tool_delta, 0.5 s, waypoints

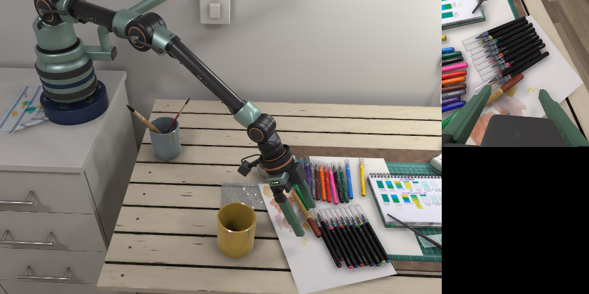R 187 667 533, 45 85 -27, -44 -5 -90, 80. Camera 1462, 0 66 75, 100 0 0

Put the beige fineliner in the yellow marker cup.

R492500510500500500500
